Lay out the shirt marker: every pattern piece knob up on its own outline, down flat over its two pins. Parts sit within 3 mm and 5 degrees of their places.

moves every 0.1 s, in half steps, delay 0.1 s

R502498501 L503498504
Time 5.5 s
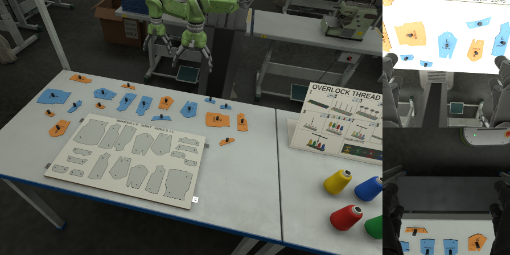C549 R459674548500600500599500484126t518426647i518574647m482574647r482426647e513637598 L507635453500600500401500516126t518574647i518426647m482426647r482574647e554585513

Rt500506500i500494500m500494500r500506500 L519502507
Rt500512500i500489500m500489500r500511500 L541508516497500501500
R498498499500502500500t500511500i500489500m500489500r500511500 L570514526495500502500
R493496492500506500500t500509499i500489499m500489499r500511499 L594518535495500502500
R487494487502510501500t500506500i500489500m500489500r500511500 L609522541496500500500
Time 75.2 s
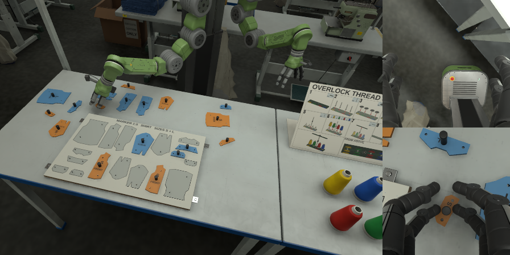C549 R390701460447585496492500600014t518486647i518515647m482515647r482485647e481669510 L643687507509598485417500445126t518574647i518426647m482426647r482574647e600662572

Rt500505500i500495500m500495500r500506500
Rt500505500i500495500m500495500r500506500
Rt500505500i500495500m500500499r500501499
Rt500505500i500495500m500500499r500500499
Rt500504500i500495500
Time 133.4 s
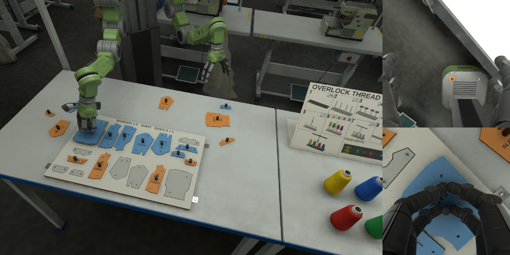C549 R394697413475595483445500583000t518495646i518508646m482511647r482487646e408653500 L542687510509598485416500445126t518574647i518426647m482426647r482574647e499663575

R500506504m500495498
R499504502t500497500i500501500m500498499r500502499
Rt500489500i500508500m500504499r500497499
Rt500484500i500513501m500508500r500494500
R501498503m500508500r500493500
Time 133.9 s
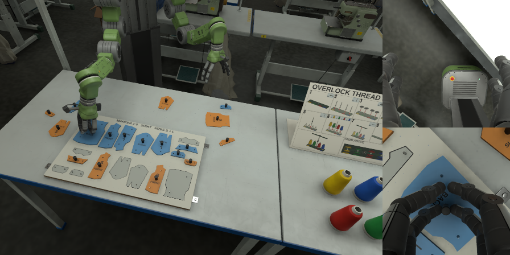C549 R394699413475595483445500583012t518486646i518514646m482514646r482485646e408653500 L542687509509598485416500445126t518574647i518426647m482426647r482574647e499663575

hold
Rr500498500
hold
Ri500500499
Rt500501500i500499499
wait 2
R499486502
R500472504
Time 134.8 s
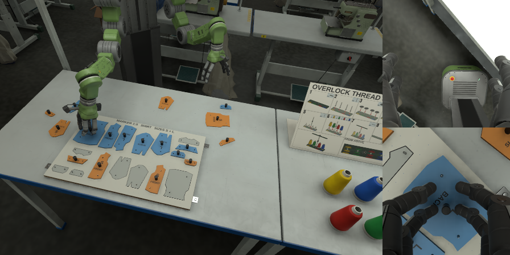C549 R394699413475595483445500583025t518480646i518520646m482520647r482480646e408653500 L542687510509598485416500445126t518574647i518426647m482426647r482574647e499663575

R508460511501500498500
R522456520504498496500
R545466536507492490500
R569484554510488485500
R587494567513486482500
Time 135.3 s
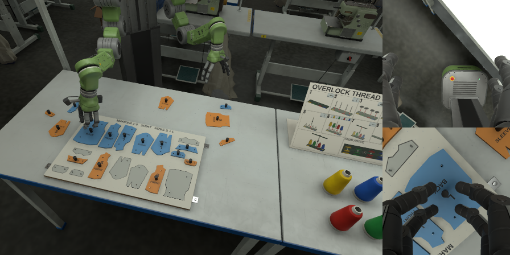C549 R401690419481597485441500581025t518480646i518520646m482520647r482480646e409649504 L542687509509598485416500445126t518574647i518426647m482426647r482574647e499663575

R596500576516484481500
R602502579519482480500
R603504580519482480500
R602502577519484480500
R604498578521484479500
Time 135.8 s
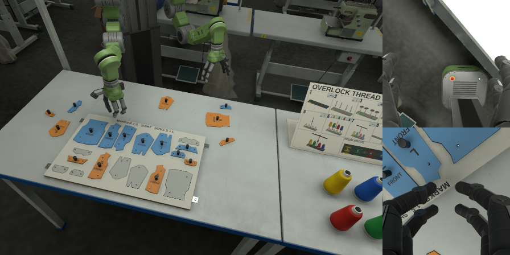C549 R429690440498600498430500571025t518480646i518520646m482520647r482480646e412648514 L542687510509598485416500445126t518574647i518426647m482426647r482574647e499663575

R603496580520482481500
R603496580520482481500
R602498579522484482500
R602498579524484483500
R601500576521484484500
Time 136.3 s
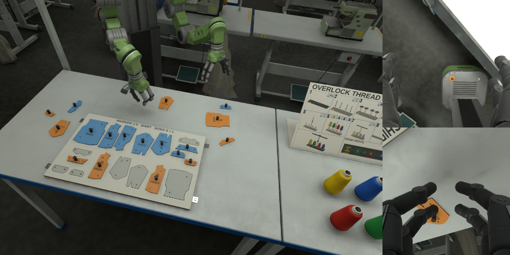C549 R457689461513597518419500559025t518480646i518520646m482520647r482480646e416646517 L542687510509598485416500445126t518574647i518426647m482426647r482574647e499663575

R594504571520484486500
R575514557517488488500
R553524542513492491500
R528524525507496495500
R510518512504498497500
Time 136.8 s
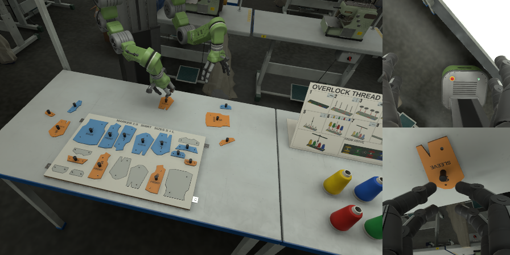C549 R477693477519592534413500549025t518480646i518520646m482520647r482480646e421651516 L542687510509598485416500445126t518574647i518426647m482426647r482574647e499663575

R503510504
hold
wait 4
R497500501
hold
hold
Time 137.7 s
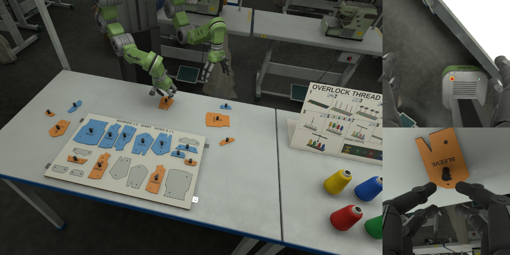C549 R478695477520592535413500549025t518480646i518520646m482520647r482480646e421653516 L542687510509598485416500445126t518574647i518426647m482426647r482574647e499663575

hold
R497512501
R497524501
R497526501499500497500e496510503
R499522502t500502500i500498500m500497500r500502500e496510503 Le500498500
R499516502t500504500i500496500m500495500r500504500
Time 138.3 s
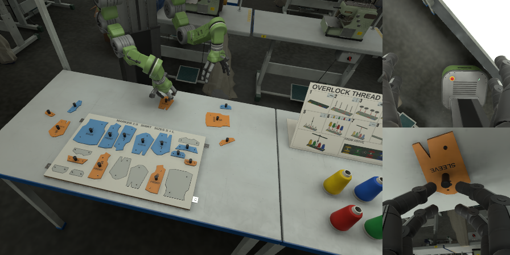C549 R478699477520591535413501549025t518480646i518520646m482520647r482480646e420655517 L542687510509598485416500445126t518574647i518426647m482426647r482574647e499663575

R499510502m500495500r500504500
Rt500504500i500496500m500495500r500504500
Rt500504500i500496500m500495500r500504500
Rt500504500i500496500m500495500r500504500
Rt500504500i500496500m500495500r500504500
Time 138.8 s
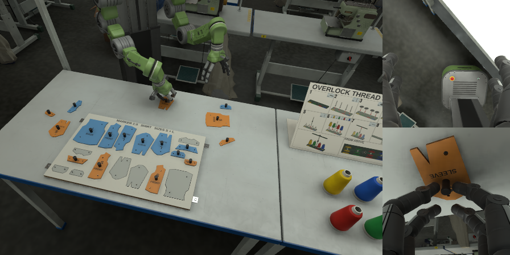C549 R478701477521591535413501549014t518485646i518516646m482514647r482485646e420656517 L542687510509598485416500445126t518574647i518426647m482426647r482574647e499663575

Rt500504500i500496500m500495500r500504500
Rt500499500i500501500m500495500r500504500
Rm500495500r500505500
Rm500496500r500505500
Rr500505500
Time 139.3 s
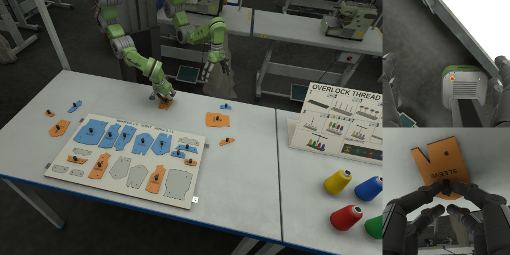C549 R478701477521591535413501549012t518487647i518514647m482507647r482491646e420656517 L542687510509598485416500445126t518574647i518426647m482426647r482574647e499663575

Rt500502499i500496499m500496498r500503498
Rt500508497i500488496m500488494r500510495
Rt500504500i500495500m500498499r500503499
R499494502t500501500i500497499m500495498r500504499
R499478502t500506497i500490496m500488494r500512495
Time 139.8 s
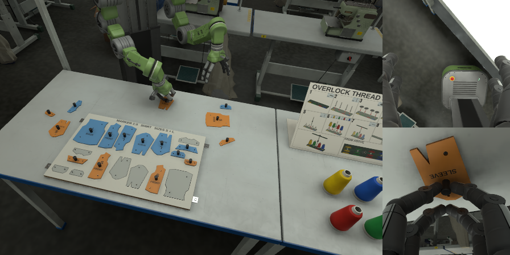C549 R478701477521591535413501549009t518488647i518512647m482505647r482493647e420656517 L542687510509598485416500445126t518574647i518426647m482426647r482574647e499663575

R496460498500502500500t500512494i500482491m500480490r500519490
R494446490500510500500t500513494i500482491m500480489r500520489
R491446482500516500500
R490460479500516500500m500480489
R492480485502514501500
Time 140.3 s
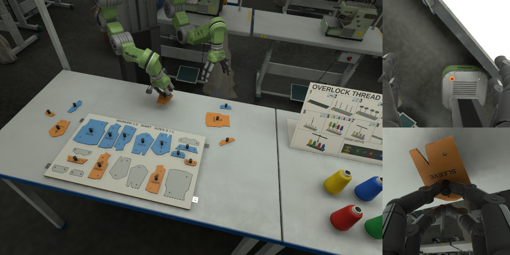C549 R477690474524591533417501556006t518489646i518511646m482504646r482494646e420651516 L542687510509598485416500445126t518574647i518426647m482426647r482574647e499663575

R495492491
hold
hold
hold
R496498498498504499500
R494498490498512499500
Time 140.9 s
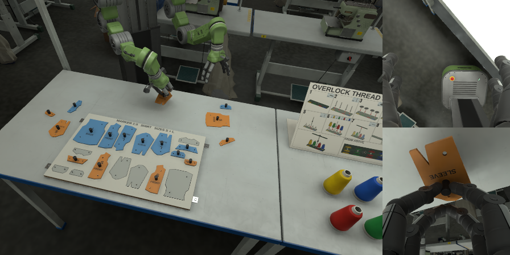C549 R476688472525591532420500560006t518489646i518511646m482504646r482494646e420650515 L542687510509598485416500445126t518574647i518426647m482426647r482574647e499663575

R486500469500528500500
R477500446500544500500e493514488 Le501498498
R470500430500560500500
R465498418499570502500
R463498413499574502500
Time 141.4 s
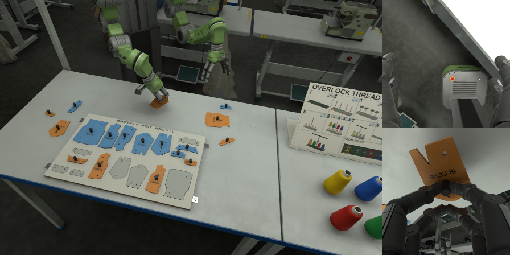C549 R471689459535591520450500586006t518489646i518511646m482504646r482494646e417656512 L542687510509598485416500445126t518574647i518426647m482426647r482574647e499663575

R464498411500576500500
R464498411498578499500
R464498411497578501500
R465498413499576502500
R466498412499578502500
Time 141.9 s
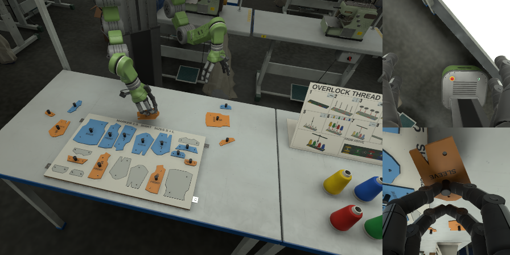C549 R461688432540592492520500598006t518489646i518511646m482504646r482494646e416662504 L542687510509598485416500445126t518574647i518426647m482426647r482574647e499663575

R467498413499578502500
R466498410499578502500
R468498411499576502500
R468498411499576502500
R468498411497578501500
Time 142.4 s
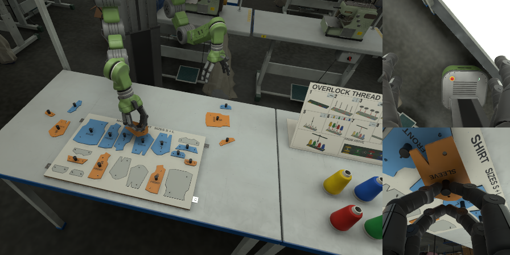C549 R452688407524592469580500560006t518489646i518511646m482504646r482494646e418660493 L542687510509598485416500445126t518574647i518426647m482426647r482574647e499663575

R468496411497578501500
R471496410500576500500
R471498410500576500500
R470502412499576502500
R472506417499570502500
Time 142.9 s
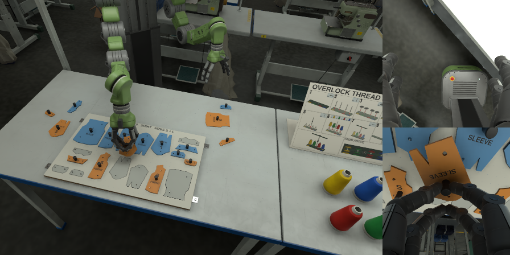C549 R443689383500592462600499498006t518489646i518511646m482504646r482494646e423652479 L542687510509598485416500445126t518574647i518426647m482426647r482574647e499663575

R477514433499556502500
R485524454497540501500
R493524479497522501500
R497518496498508499500
R500510504
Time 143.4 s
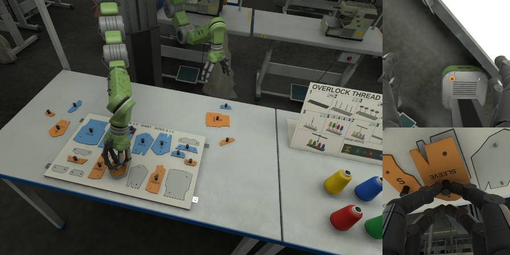C549 R437694366482592466588500453006t518489646i518511646m482504646r482494646e427635463 L542687509509598485416500445126t518574647i518426647m482426647r482574647e499663575

R500502504500500500500
hold
R503498504
hold
R502500505499500502500
